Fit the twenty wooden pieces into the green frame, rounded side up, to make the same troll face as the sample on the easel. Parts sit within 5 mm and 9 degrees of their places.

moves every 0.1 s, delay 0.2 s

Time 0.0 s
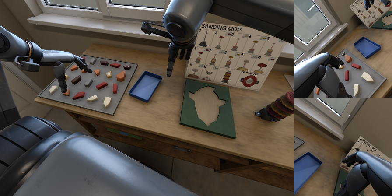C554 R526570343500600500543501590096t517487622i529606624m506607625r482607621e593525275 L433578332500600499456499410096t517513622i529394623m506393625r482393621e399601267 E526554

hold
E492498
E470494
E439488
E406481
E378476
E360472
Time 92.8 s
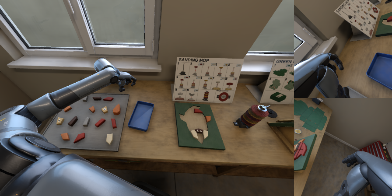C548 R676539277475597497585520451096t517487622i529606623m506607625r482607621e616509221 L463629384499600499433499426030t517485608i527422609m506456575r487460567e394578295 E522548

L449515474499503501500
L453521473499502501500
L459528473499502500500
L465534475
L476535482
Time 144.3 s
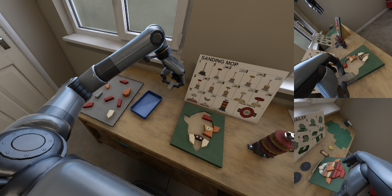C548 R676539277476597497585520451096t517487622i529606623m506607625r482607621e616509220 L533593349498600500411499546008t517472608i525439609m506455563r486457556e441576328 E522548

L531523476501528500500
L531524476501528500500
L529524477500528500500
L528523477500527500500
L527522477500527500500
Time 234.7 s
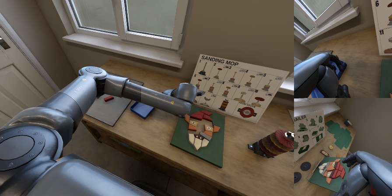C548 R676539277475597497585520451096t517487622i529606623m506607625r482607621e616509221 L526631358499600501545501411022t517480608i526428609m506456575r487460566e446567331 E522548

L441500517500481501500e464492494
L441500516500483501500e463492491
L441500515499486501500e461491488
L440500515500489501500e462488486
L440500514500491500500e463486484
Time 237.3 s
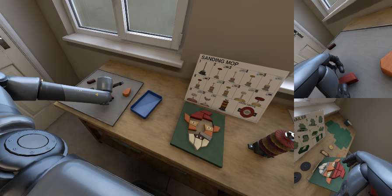C548 R676539277476597497585520451096t517487622i529606623m506607625r482607621e616509221 L434644379499600499565500424014t518476608i526434609m506456575r487460566e395549306 E522548

Lt500497500i500505500
Lt500496500i500505500
Lt500500499i500501499
Lt500498499i500503498m500500499r500500499
Lt501496498i500505497m500500497r500500497
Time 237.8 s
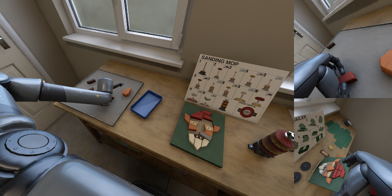C548 R676539277476597497585520451096t517487622i529606623m506607625r482607621e616509221 L434645379498600499565500424008t517473608i525440610m506456575r487460566e395550306 E522548

Li500504498
Lm500500497r500500497
Lt500496498i499505498m500500497r500500497
Lt500495498i499506497m500500497
L500498500m500500497r500500497
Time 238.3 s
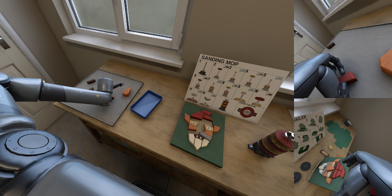C548 R676539277476597497585520451096t517487622i529606623m506607625r482607621e616509221 L434645379499600499565500424008t518472608i525440609m506456571r487460563e395550306 E522548

L500494500
L502483500500499500500t501495498m500500497r500500497
L507473500
L521471500500496500500
L537475501500493500500m500500497r500499499
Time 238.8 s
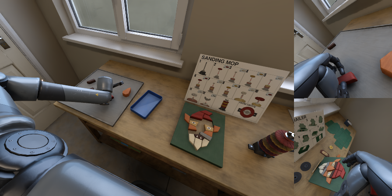C548 R676539277476597496585520451096t517487622i529606623m506607625r482607621e616509220 L435640379499600499566500425007t517472608i525440609m506456567r487460559e394547305 E522548

L551484500500493500500
L560492498500495500500e529521530
L564497495m500499499r500499499e535522531
L565499492500502500500e537521528
L565500488500506500500e537518524
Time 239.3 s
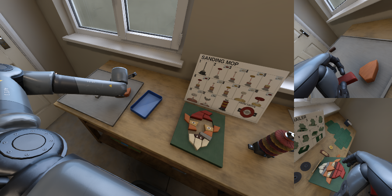C548 R676539277476597497585520451096t517487622i529606623m506607625r482607621e616509220 L459631378499600500573501432007t517472608i525440609m506456564r487459557e406555317 E522548

L564500486500509500500
L563500484500512500500
L562500483500514500500
L561500481500516500500e537510512
L560500479500517500500e537507510
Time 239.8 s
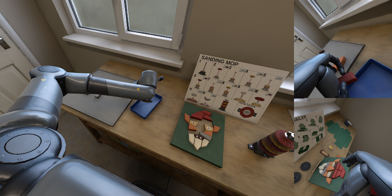C548 R676539277476597497585520451096t517487622i529606623m506607625r482607621e616509220 L494631371498600500562501421008t517472608i525440609m506455563r487458557e427564328 E522548

L560499478500519499500e537505508
L559500477500520499500e537504506
L558500477500521500500e537503504
L558500476500521500500e538502502
L558499475500521499500e538500500
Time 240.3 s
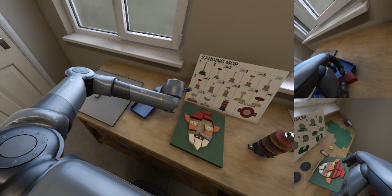C548 R676539277476597497585520451096t517487622i529606623m506607625r482607621e616509221 L527631360498600500531501405008t517472608i525440609m506455563r487458557e448567332 E522548

L557500475500521499500e538502497
L557500476500521499500e539501495
L558501476500520499500e541499493
L558503476500518499500e543500489
L556506478500515499500e543502485
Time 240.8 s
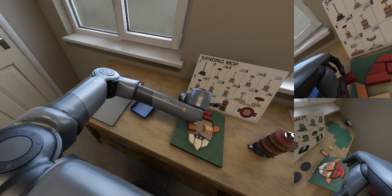C548 R676540277476597497585520451096t517487622i529606623m506607625r482607621e616509220 L559631346498600501492501400008t517472608i525440609m506455563r487458557e470567329 E522548

L546511482500512499500
L534515487500508499500
L519513494500504499500
L506509498
L500504500
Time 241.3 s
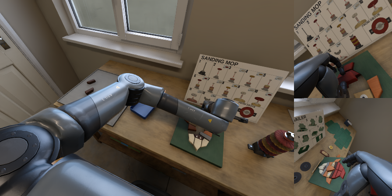C548 R676540277476597497585520451096t517487622i529606623m506607625r482607621e616509221 L584636337498600501470500405008t517472608i525440609m506455563r487458557e487570322 E522548

hold
hold
hold
hold
L500502501499501500500
L500504501499502501500
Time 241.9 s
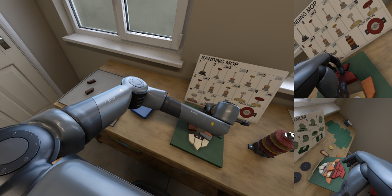C548 R676540277476597497585520451096t517487622i529606623m506607625r482607621e616509220 L584638336499600501469501405008t517472608i525440609m506455563r487458557e488570321 E522548

L499505500
L500506499
L499506500
L499505501
L499505502
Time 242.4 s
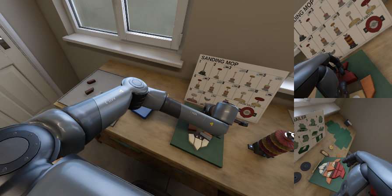C548 R676540277476597497585520451096t517487622i529606623m506607625r482607621e616509220 L584640336498600500468500405008t517472608i525440609m506455563r487458557e488572321 E522548

L499506501
L500506501
L500505502
hold
L500501500
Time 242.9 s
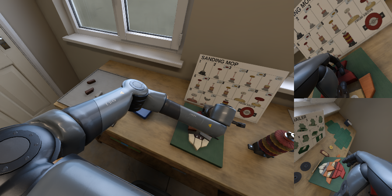C548 R676540277476597497585520451096t517487622i529606623m506607625r482607621e616509220 L584643337498600500468499405008t517472608i525440609m506455563r487458557e488573320 E522548

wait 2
L500501500t501497499i500503499
Lt500499500i500501500
Lt500501500i500499500
Lt500502500i500498500
L500498500t500503500i500497500
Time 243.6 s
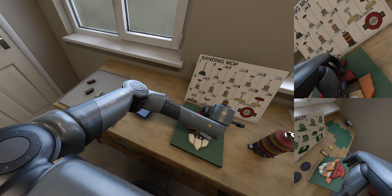C548 R676540277476597497585520451096t517487622i529606623m506607625r482607621e616509221 L584644337498600500468500405008t517472608i525440609m506455563r487458557e488573320 E522548

L499494500t500504500i500496501
L497484501t500507500i501490500m500501504r500501503e496490506
L492477501500499500500t500506501i501490500m500501507r500501505e491486510
L478475503500495500500t501504500m500502508r500501508
L464478505500491500500t500501499m500500506
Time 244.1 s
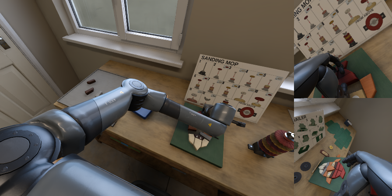C548 R676540277475597497585520451096t517487622i529606623m506607625r482607621e616509220 L583639338498600501468500405017t517478608i526433609m506456565r487459558e486570322 E522548

L451485509500488500500t500500499m500499505r500500505
L442493510500486500500e455497515
L437498511500484501500e452497512
L437499511499484501500m500500501e454501507
L438500511499484501500e453500504
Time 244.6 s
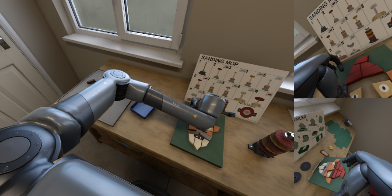C548 R676539277475597497585520451096t517487622i529606623m506607625r482607621e616509221 L560631341499600501487500401022t517480608i526427609m506456574r487459566e465567330 E522548

L438501512500484501500e453498501
L438501513500484501500e453496498
L438501513500484501500e453494495
L437501514500483501500
L438501515499483501500
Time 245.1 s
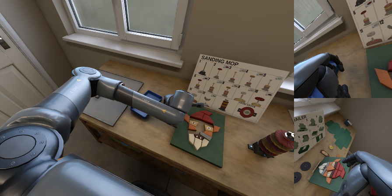C548 R676539277475597497585520451096t517487622i529606623m506607625r482607621e616509221 L526631348499600500517500401022t517480608i526427609m506456575r487459566e439566331 E522548

L439501516499483501500e457488487
L439501517500483501500
L440500518500483501500
L441500519500482501500
L441500520500482500500e471483482
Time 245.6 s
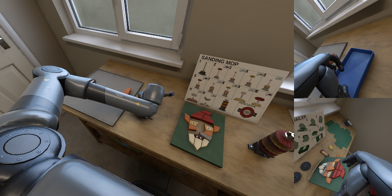C548 R676539277475597497585520451096t517487622i529606623m506607625r482607621e616509221 L493631356499600499547500412022t517480608i526427609m506456575r487459566e415560323 E522548

L441500521500482500500e474482482
L442500522500482501500e478483483
L443500523500482501500e483484485
L443500523500482501500
L443500524500482501500
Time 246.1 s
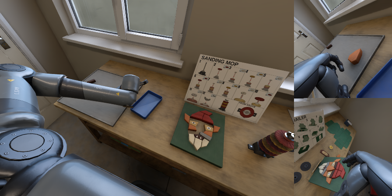C548 R676539277475597497585520451096t517487622i529606623m506607625r482607621e616509221 L461631368499600499574500432022t517480608i526427609m506456575r487459566e402551314 E522548

L443500524500482500500
L444501524500482500500
L446505523501482500500
L451510521501484501500
L463516516500488501500
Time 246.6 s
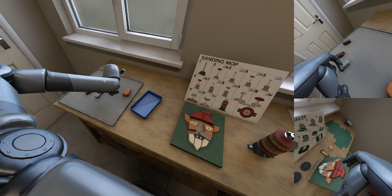C548 R676540277476597497585520451096t517487622i529606623m506607625r482607621e616509220 L430632381499600498592500461022t517480608i526427609m506456575r487459566e397548309 E522548

L476519511500492500500e505508506
L488515505501496500500
L497508501
L500503500
L500501500
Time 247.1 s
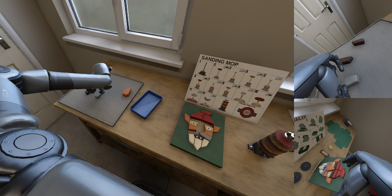C548 R676540277476597497585520451096t517487622i529606623m506607625r482607621e616509220 L415639387499600499597501477022t517480608i526427609m506456575r487459566e399552310 E522548

hold
hold
L501505500500499500500t500497500i500503500
L501510500t500495500i499505500
L500512500
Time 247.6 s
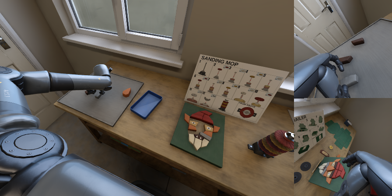C548 R676540277476597497585520451096t517487622i529606623m506607625r482607621e616509220 L415640387499600499597501478022t517480608i526427609m506456575r487459566e399553311 E522548

L499510500i499505500
L500506499t500498500i499505500
Li499505500
L500500500t500498500i500505500
Lt500497500i500505500
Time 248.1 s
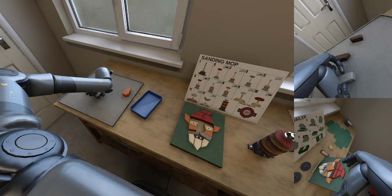C548 R676540277476597497585520451096t517487622i529606623m506607625r482607621e616509220 L416645387499600499598501478013t517475608i526435609m506456575r487459566e400555312 E522548

Lt500496500i500505500
Lt500501500i500501500
Lt500499499i500502498m500500499
Lt501496498i500504497m500500497r500500497
Lt501495498i500505497
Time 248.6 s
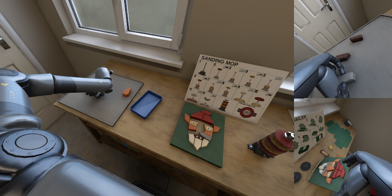C548 R676540277476597497585520451096t517487622i529606623m506607625r482607621e616509220 L415645387499600499598501478009t517474608i525439610m506456575r487459566e400555312 E522548

Lt501494498m500500497r500500497
L500499500i500506497m500500497r500500497
L500497500m500500497r500500497
L500494500t500496498m500500497
L502484499500501500500m500500497r500500497
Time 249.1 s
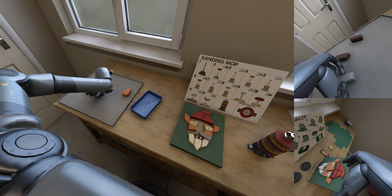C548 R676540277476597497585520451096t517487622i529606623m506607625r482607621e616509220 L415645387499600499598501478008t517472607i525439609m506456570r487459562e400555312 E522548

L507474497500502500500
L519471491500504500500m500500497r500499497
L533476484500507500500
L546484479500511501500
Re500500501 L554492476500513501500m500499498r500499499e505499505
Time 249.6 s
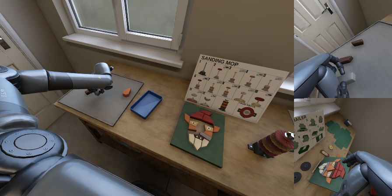C548 R676540277476597497585520451096t517487622i529606623m506607625r482607621e616509220 L422634384499600499596501474008t517472607i525439609m506456566r487459558e398549309 E522548

L558498474499514500500e508503509
L559500474499514500500e511509510
L559501473500514500500e515512515
L559500473500515499500
L558500474499515499500
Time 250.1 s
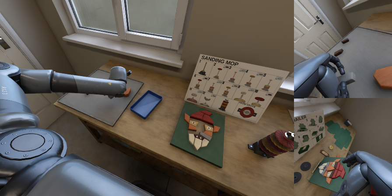C548 R676539277476597497585520451096t517487622i529606623m506607625r482607621e616509221 L451630371498600500587502450008t517472607i525439609m506455564r486457557e403551314 E522548

L558501474499515500500
L559501473500515500500
L559500473500516500500e533516518
L558500474500516500500e537515517
L558500473500515500500e540515516
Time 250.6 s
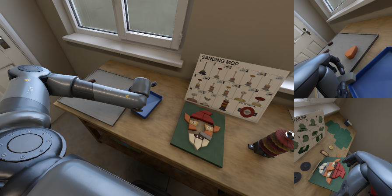C548 R676539277476597497585520451096t517487622i529606623m506607625r482607621e616509221 L484630356498600500569501428008t517472607i525439609m506455564r486457557e417561324 E522548

L558500473500515499500e543513514
L558500473500516499500
L558500472499516500500
L557500472499516500500e549509505
L558500472500516499500e550505502
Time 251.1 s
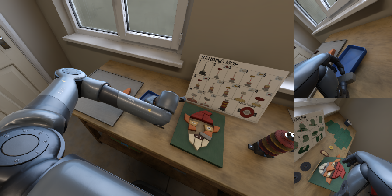C548 R676539277476597497585520451096t517487622i529606623m506607625r482607621e616509220 L515631341498600500545501410008t517472607i525439609m506455564r486457557e441569330 E522548

L558501472500516499500e549503499
L557502472500515499500e549503495
L554505472500514500500e545503492
L545510477500512499500e538504490
L533513483500510499500
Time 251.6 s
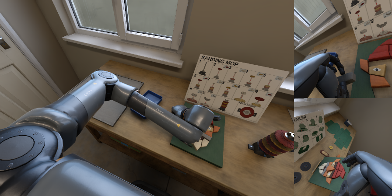C548 R676539277476597497585520451096t517487622i529606623m506607625r482607621e616509220 L547632326498600501517501401008t517472607i525439609m506455564r486457557e469571329 E522548

L518511491
L507507497499502499500
hold
hold
hold
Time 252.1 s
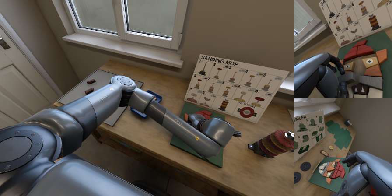C548 R676539277476597497585520451096t517487622i529606623m506607625r482607621e616509221 L559637320498600500505501400008t517472607i525439609m506455564r486457557e477573325 E522548

hold
L500502500
L500503500501500500500t502496499
L500504499
L500505499
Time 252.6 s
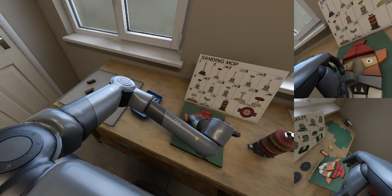C548 R676539277476597497585520451096t517487622i529606623m506607625r482607621e616509221 L559637320498600501505501400008t517472608i525439609m506455564r486457557e477573325 E522548

L500506500
L500506500
L500505500
L501505500
L501505500
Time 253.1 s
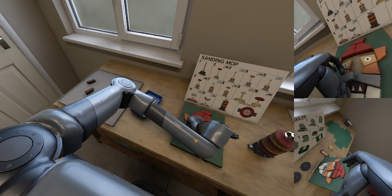C548 R676539277476597497585520451096t517487622i529606623m506607625r482607621e616509221 L559640320498600501505501400008t518472608i525439609m506455564r486457557e477574325 E522548

L500505500
L499505500500501499500
hold
hold
hold
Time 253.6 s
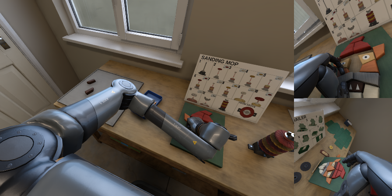C548 R676539277476597497585520451096t517487622i529606623m506607625r482607621e616509221 L560643320499600501504501400008t518472608i525439609m506455564r486457557e477576324 E522548

Li500505498
L500501500t500498499i500502499
Lt500501500i500499500
hold
L500498500t500503500i500498500
L499493500t500503500i500497500
L497484502500499500500t500505500i501494500m500500501r500500501e498491504
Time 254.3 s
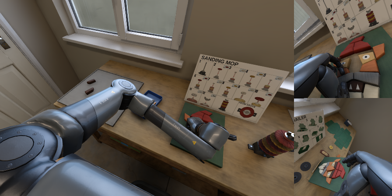C548 R676539277476597497585520451096t517487622i529606623m506607625r482607621e616509221 L560643320499600501504501400009t518473608i525439609m506455564r486457557e477576324 E522548

L492476505500498500500t500507500i501490500m500501505r500501505
L481475515500494500500t500505500m500500506
L468480525500489501500t500502500m500500506r500501505
L458487533500485501500m500500506r500501505e464493511
L452494537500483500500m500501505e460494509
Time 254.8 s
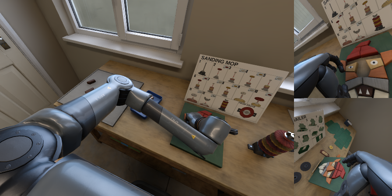C548 R676540277475597497585520451096t517487622i529606623m506607625r482607621e616509221 L553633324499600501511501401022t517480608i526428609m506455568r487458561e469572328 E522548

L450498539500482500500m500501504r500501503e458495506
L449499539499481500500e459497502
L449500538499480501500r500500501e461496500
L449500536500480501500e463496498
L448500535500480501500e464496496
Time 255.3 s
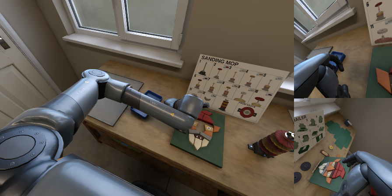C548 R676540277475597497585520451096t517487622i529606623m506607625r482607621e616509220 L527631344499600500543500410022t517480608i526427609m506456575r487460566e447569331 E522548

L447500535500481500500e466493495
L446500534500481500500e467490494
L445500532500482501500
L445500531500483501500
L444500530500483500500
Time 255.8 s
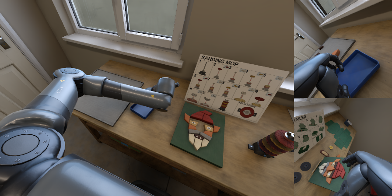C548 R676539277475597497585520451096t517487622i529606623m506607625r482607621e616509221 L499630363499600499572500431022t517480608i526427609m506456575r487460566e428565328 E522548

L442499528500484500500e474488490
L441500527500485501500e475487489
L441500525500487501500e478489489
L441500523500488500500e479490488
L440499522501490500500e479488487
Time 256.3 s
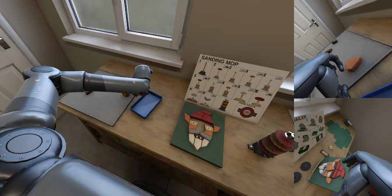C548 R676539277475597497585520451096t517487622i529606623m506607625r482607621e616509221 L467631379499600499590501456022t517480608i526427609m506456575r487460566e414559322 E522548

L438500520501492501500e480489486
L438500518500495501500e482489487
L438500517500498500500
L437500514500502500500
L437500512501506500500
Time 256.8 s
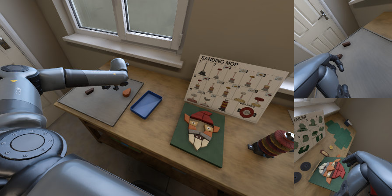C548 R676539277475597497585520451096t517487622i529606623m506607625r482607621e616509221 L434631390499600498595501470022t517480608i526427609m506456575r487460566e403553315 E522548

L439504509501511500500
L444508506501514500500
L457514503500514500500
L472518502500511501500
L486516501501506501500
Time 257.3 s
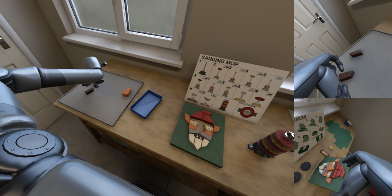C548 R676539277476597497585520451096t517487622i529606623m506607625r482607621e616509221 L401633396499600498589500454022t517480608i526427609m506456575r487460566e395548306 E522548

L496510500501502500500
L500505500
hold
hold
hold
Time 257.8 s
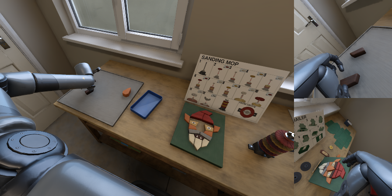C548 R676539277476597497585520451096t517487622i529606623m506607625r482607621e616509221 L396639396499600499585501447022t517480608i526427609m506456575r487460566e394550305 E522548

L501505500t500495500i500505500
L501510500
L500512500i500505500
L500511500i500505500e503502504
Lt500499500i500505500e502501503
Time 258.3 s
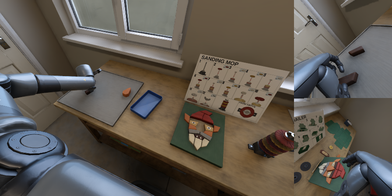C548 R676539277476597497585520451096t517487622i529606623m506607625r482607621e616509221 L396642396498600499585501447015t518476608i526432609m506456575r487460566e395552306 E522548

L500501500t500498500i500505500
Lt500497500i500505500
Lt500496500i500505500
Lt500496500i500505500
Lt500501499i500501499
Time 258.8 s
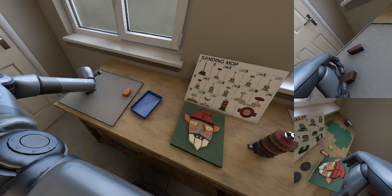C548 R676540277476597497585520451096t517487622i529606623m506607625r482607621e616509221 L396644396498600499585501447008t518473608i525439609m506456575r487460566e395552306 E522548

Lt500498498i500503498m500500499r500500499
Lt501496497i500504497m500500497r500500497
Li500504498
Lm500500497r500500497
L500500500m500500497r500500497
L500498500m500500497
